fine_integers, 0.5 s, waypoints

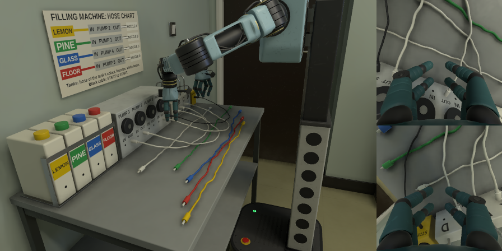R 459 -183 110, -2 2 -100, 44 90 1, 21, tips 19 -18 131, 19 19 131, -19 19 131, -19 -18 131. L 462 201 110, 2 -2 -100, -41 91 -2, 21, tips 18 19 131, 19 -19 131, -19 -19 131, -19 19 131. Base. Camera -58 1178 501, 39 -85 -37, -92 -40 -5
45917,-18331,11047,-6968,-30347,-247,2121,1853,-1846,13115,1857,1895,13089,-1857,1878,13134,-1857,-1847,13117,46223,20052,11027,-6535,30588,-311,2131,1831,1853,13103,1857,-1898,13076,-1857,-1895,13100,-1857,1871,13127,0,0,0

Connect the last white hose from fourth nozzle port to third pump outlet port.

44144,-22024,10177,-16297,-26419,-402,2157,1856,-1840,13118,1857,1884,13094,-1857,1922,13107,-1857,-1892,13097,44654,36338,10068,-16011,27546,-501,2150,1827,1846,13105,1857,-1899,13058,-1857,-1920,13115,-1857,1939,13096,6,-1,0
